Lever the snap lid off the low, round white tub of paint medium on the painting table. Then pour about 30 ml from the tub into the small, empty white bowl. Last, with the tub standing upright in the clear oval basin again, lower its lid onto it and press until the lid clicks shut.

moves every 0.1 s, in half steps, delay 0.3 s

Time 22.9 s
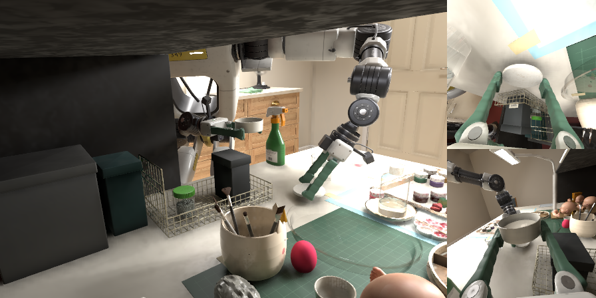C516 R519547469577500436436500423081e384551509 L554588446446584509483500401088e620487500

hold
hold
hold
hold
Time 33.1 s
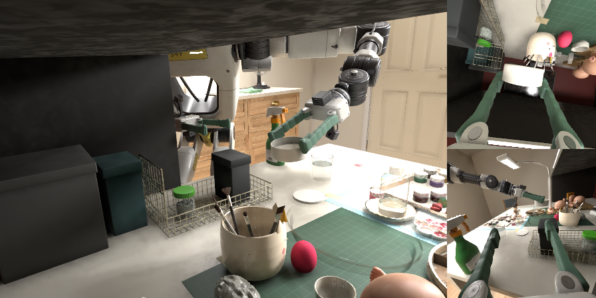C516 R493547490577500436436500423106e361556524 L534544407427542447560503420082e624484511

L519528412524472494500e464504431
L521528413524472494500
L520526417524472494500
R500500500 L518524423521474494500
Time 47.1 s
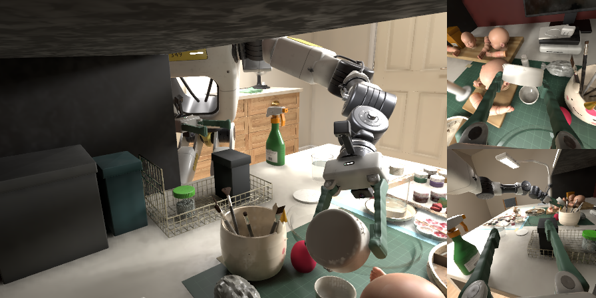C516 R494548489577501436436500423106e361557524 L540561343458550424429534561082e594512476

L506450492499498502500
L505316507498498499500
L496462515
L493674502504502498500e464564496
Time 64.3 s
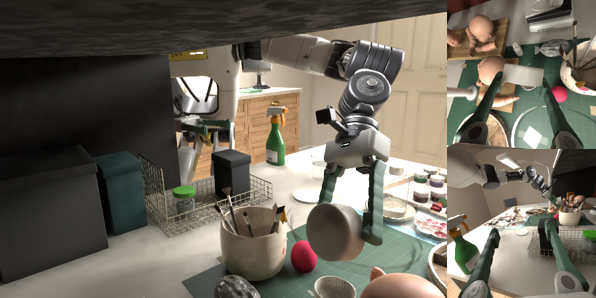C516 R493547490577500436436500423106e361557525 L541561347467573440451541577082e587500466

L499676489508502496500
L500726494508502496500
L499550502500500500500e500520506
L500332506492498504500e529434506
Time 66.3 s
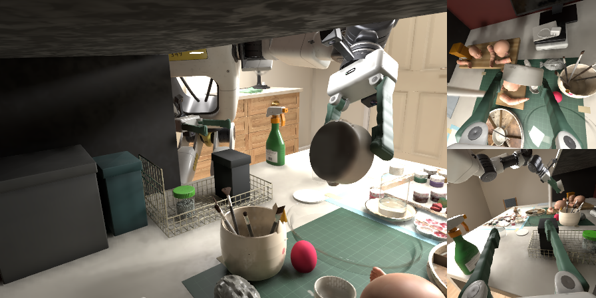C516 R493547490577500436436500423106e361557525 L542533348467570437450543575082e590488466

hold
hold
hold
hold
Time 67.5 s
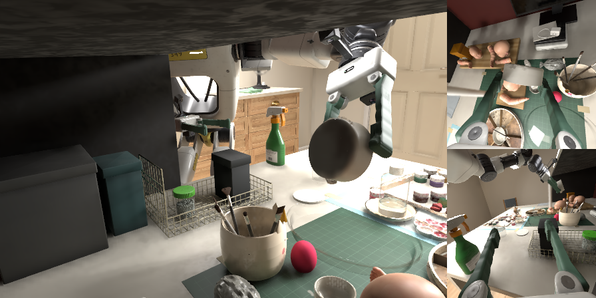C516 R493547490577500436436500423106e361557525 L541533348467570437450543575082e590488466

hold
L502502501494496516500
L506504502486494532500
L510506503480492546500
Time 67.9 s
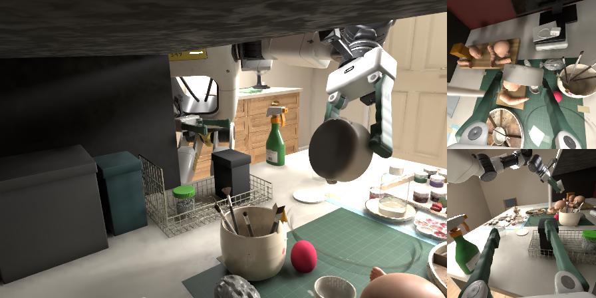C516 R493547490577500436436500423106e361557525 L541533348467570437450543575082e590488466

L510504503477492552500
L510502503477492549500
L509520505481494541500
L505610504488494524500
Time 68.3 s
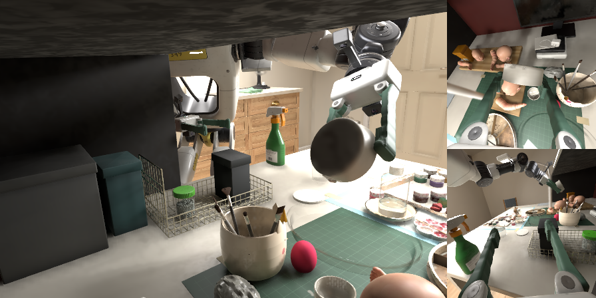C516 R493547490577500436436500423106e361557525 L542533349457558430439538569082e598496473

L502710501494492508500e467596511
L498666499e468570504
L501464498499500502500e510484503
L502300501503504500500e539414497
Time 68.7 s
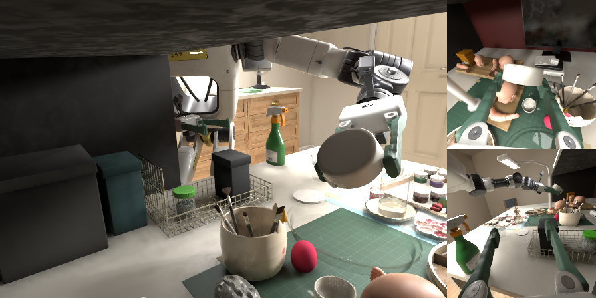C516 R493547491577500436436500423106e361557525 L544543349448536422427527562082e603509483

L502320507504506498500e531420492
L498434506
L498586496500500500500
L500702494498494499500
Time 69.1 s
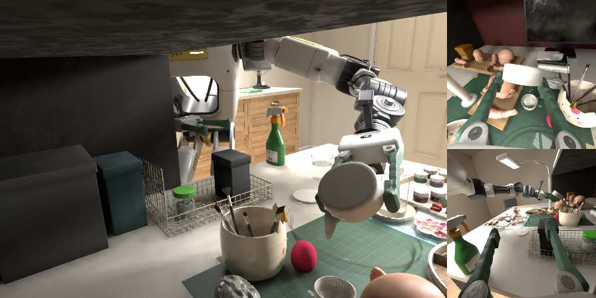C516 R493547490577500436436500423106e361557525 L544537349448533421425528561082e604506484

L499696502
L500506503499498502500e503500503
L500318500502504501500
L502306504
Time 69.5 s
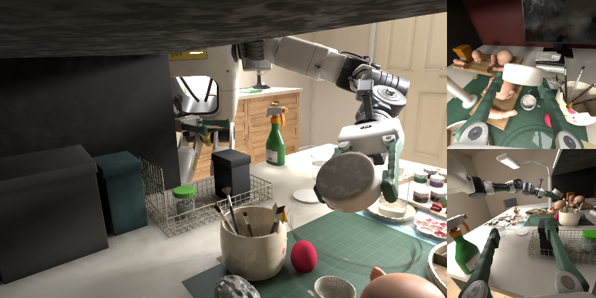C516 R493547490577500436436500423106e361557525 L544554349448535422426527561082e601514484

L500410506
L498554499500500500500
L500682494500496500500
L498718499498494499500e453592503
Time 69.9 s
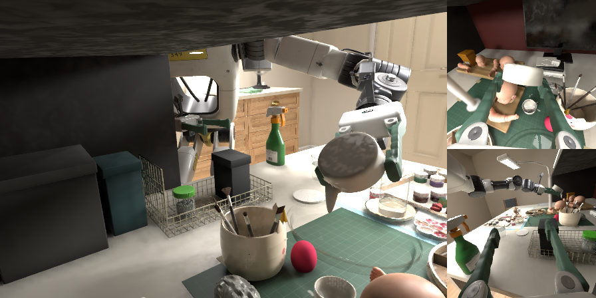C516 R493547491577500436436500423106e361557525 L544536350448534422426527561082e604507484

L500548503498498499500e493518505
L502346501500502500500e536432501
L503292503503506500500e539408494
L500384506
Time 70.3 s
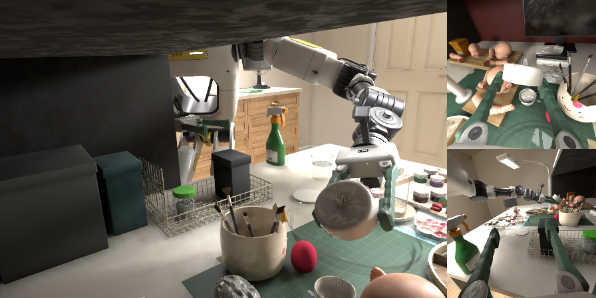C516 R493547490577500436436500423106e361557525 L544563349449534421425527560082e599518484

L498522499500502500500
L500658494500496500500
L498726499498494499500
L500588503497496500500e483538504
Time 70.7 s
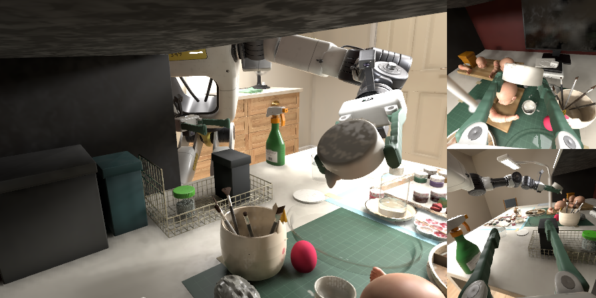C516 R493547491577500436436500423106e361557525 L544533350448535422426527562082e605505484

L502378501499500502500e530446502
L504284501503504500500e542404494
L500364506e521440494
L498490499e501494498
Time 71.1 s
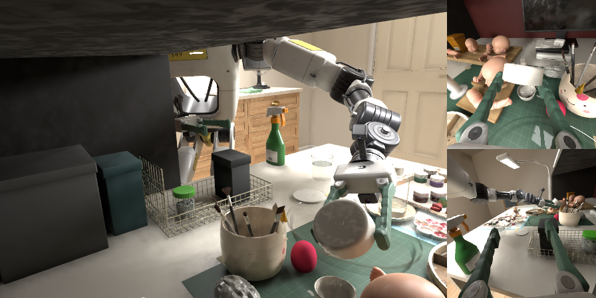C516 R493547490577500436436500423106e361557525 L544563349449533421425528560082e599519484

L500634494499498502500e479556503
L500728497498494499500e455598504
L500628503
L499418502497500500500
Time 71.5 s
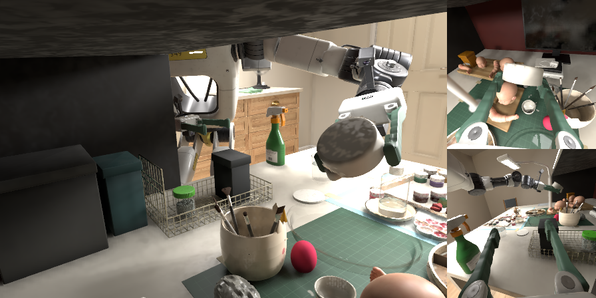C516 R493547491577500436436500423106e361557525 L544536350448535422426527562082e604506484

L503284500502506501500
L500342506
L499462502
L500610494500498500500e486540504
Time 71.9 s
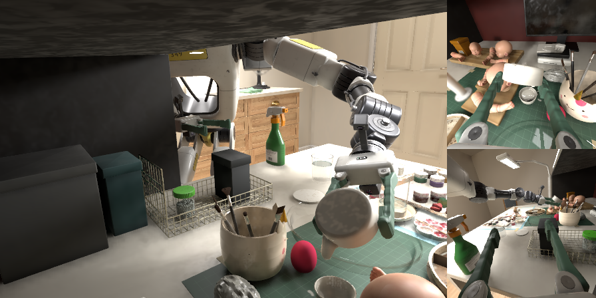C516 R493547490577500436436500423106e361557525 L544547349449533421425528560082e603509484

L501716496498494499500e462586505
L499662502
L500462503497500500500
L502300501502504501500
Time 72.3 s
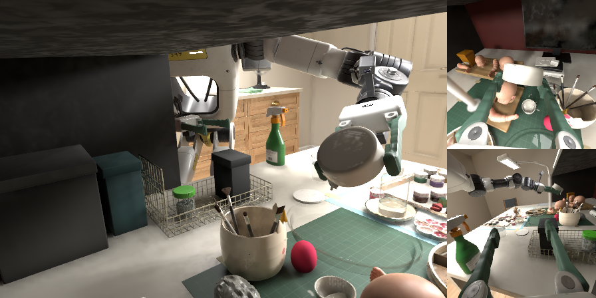C516 R493547490577500436436500423106e361557525 L544543349448535422426527562082e603509483

L500324506
L499436504503504500500
L498584496500500500500e490526502
L500700494498496499500e466576503
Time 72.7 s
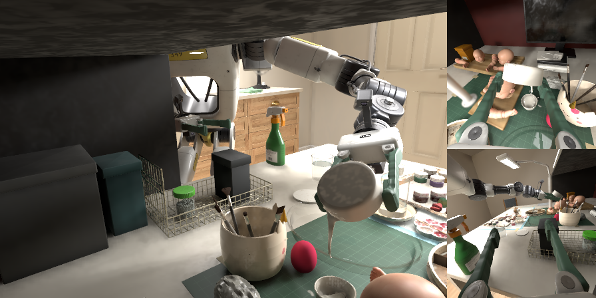C516 R493547490577500436436500423106e361557525 L544543349448533421425527560082e603510484

L499694502498494499500
L500506503500498500500
L502318501502504501500
L502304504503506500500
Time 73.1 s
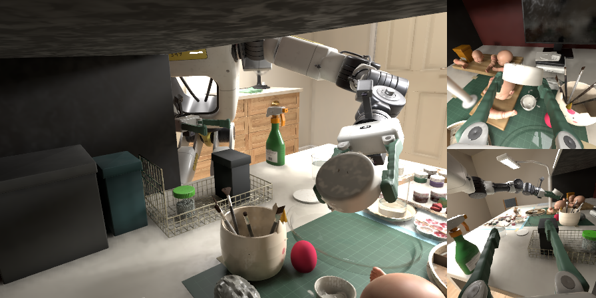C516 R493547490577500436436500423106e361557525 L544560349448535422426527561082e599518484

L499410504
L498554496500500500500e494516500
L501680496498496499500e473568504
L499716502498494499500e456592505
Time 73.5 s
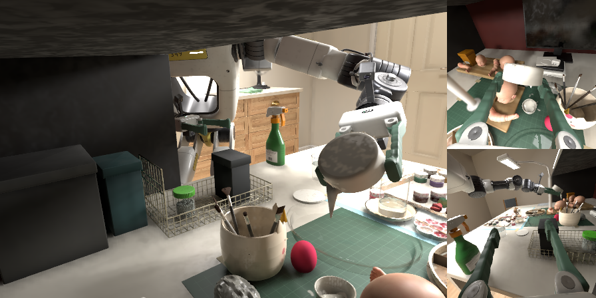C516 R493547491577500436436500423106e361557525 L544536350448534422426527561082e604507484

L500548503497496500500e492524504
L500346500499502502500
L503288503503506500500
L499384507
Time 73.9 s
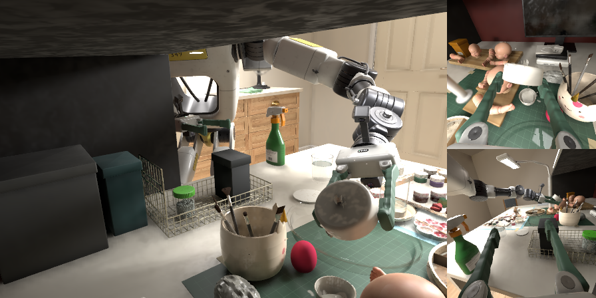C516 R493547490577500436436500423106e361557525 L544563349449534421425528561082e599517484

L500472500
hold
hold
hold
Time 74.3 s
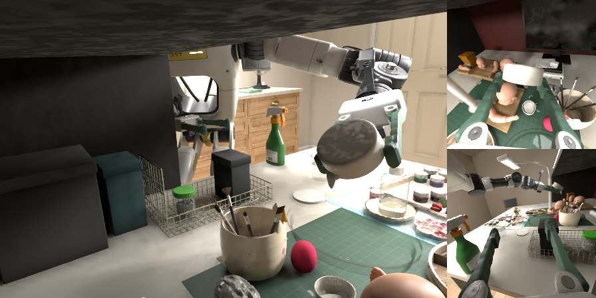C516 R493547491577500436436500423106e361557525 L544533350448534422426528562082e604506484

hold
L498502496
hold
hold
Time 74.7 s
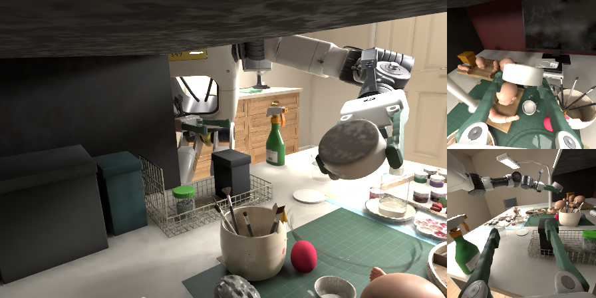C516 R493547490577500436436500423106e361557525 L544534350447534422426527562082e604506484

hold
hold
hold
L500502500
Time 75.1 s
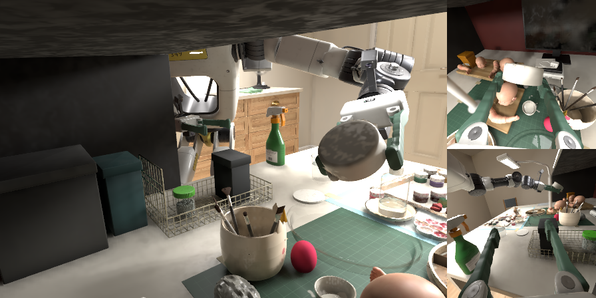C516 R493547490577500436436500423106e361557525 L544534349447534422426527562082e604506483

hold
hold
hold
hold
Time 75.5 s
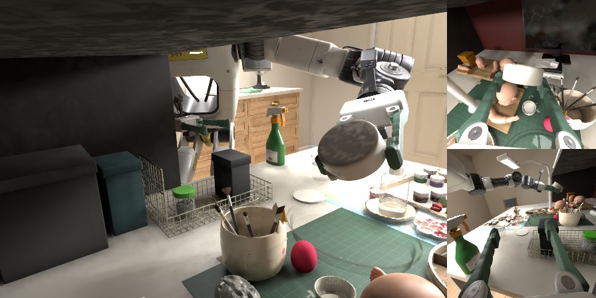C516 R493547490577500436436500423106e361557525 L544534349447534422426527562082e604506483

hold
hold
hold
hold
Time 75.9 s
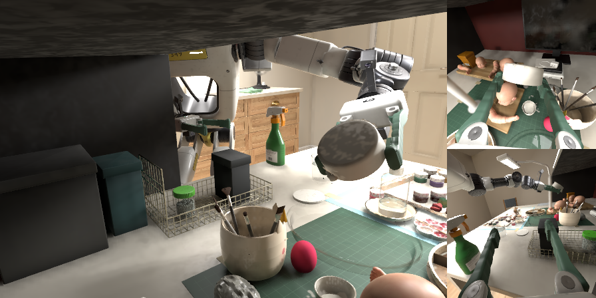C516 R493547490577500436436500423106e361557525 L544534349447534422426527562082e604506483

hold
hold
hold
hold
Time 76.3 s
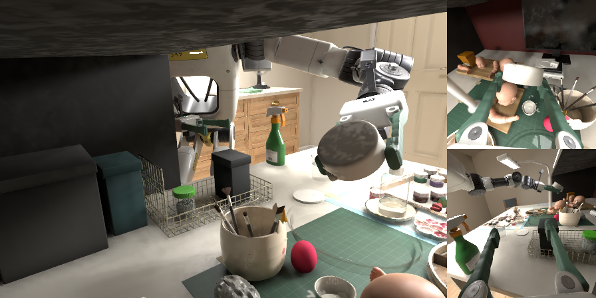C516 R493547490577500436436500423106e361557525 L544534349447534422426527562082e604506483

L497498497511500478500
L493496496522498456500
L491492495525504445500e450446432
L491492495525516443500e424452420
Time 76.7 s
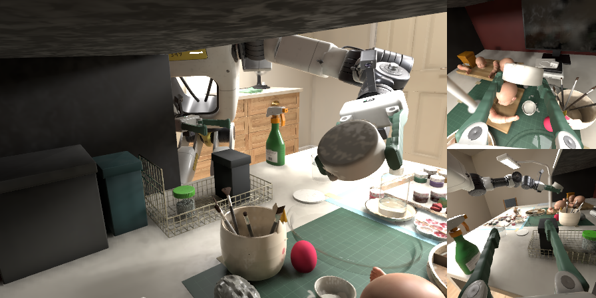C516 R493547490577500436436500423106e361557525 L544534349447534422426527562082e604506483

L491514495524524447500e411460420
L491614498520518464500
L494726498514508483500
L500636497
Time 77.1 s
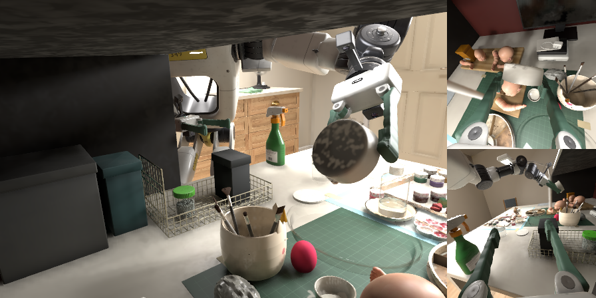C516 R493547490577500436436500423106e361557525 L542533348462565434446542572082e590494467

L504414501496498502500
L505284507493498502500
L498350512496498502500
L496490502502500501500
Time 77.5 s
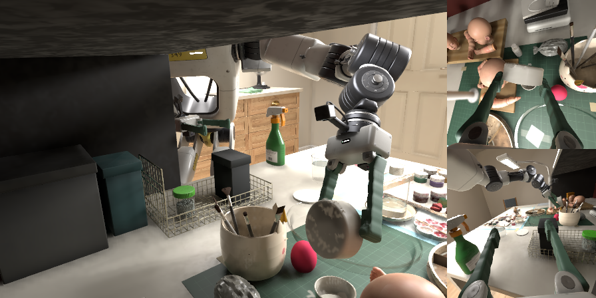C516 R493547490577500436436500423106e361557525 L541562347466574442455541579082e583504464

L501650490506502500500
L502738491508502496500
L500596500501500498500e495536506
L499366504493498502500e524448502
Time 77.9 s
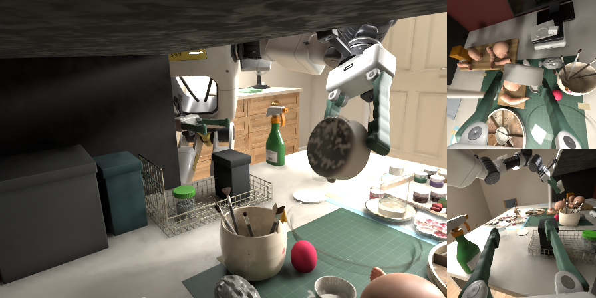C516 R493547491577500436436500423106e361557525 L541534349466572439454544577082e586493464

L504280508492498504500e524414494
L501378508e505446491
L497528497503502500500
L498676490508502499500
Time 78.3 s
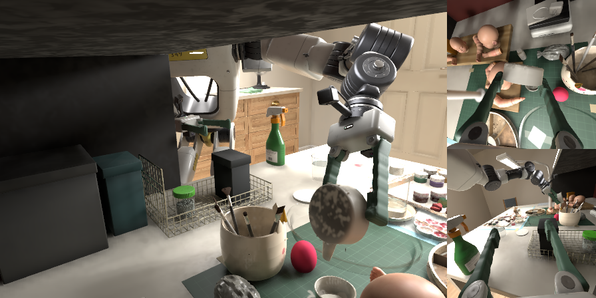C516 R493547490577500436436500423106e361557525 L542548347466572440454543578082e586499465

L500724494510502498500
L502550501500500500500
L502332504490496502500
L504292508
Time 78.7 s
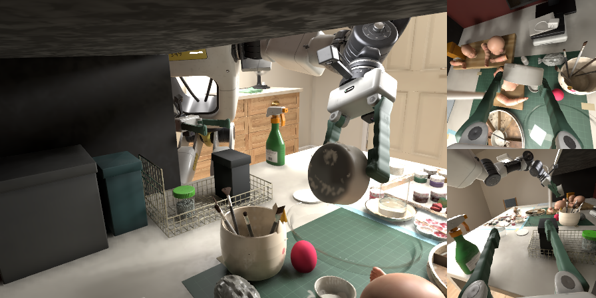C516 R493547490577500436436500423106e361557525 L541548347466574442455542579082e585498464

L499400507
L497560495503502500500
L501698490507502498500e485572506
L501702496507502498500
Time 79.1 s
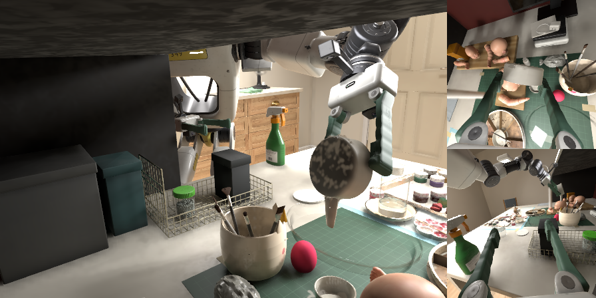C516 R493547491577500436436500423106e361557525 L542535348467572439454544577082e586494464

L500502503499500502500
L500308506492498504500
L502308510494498500500
L500428506
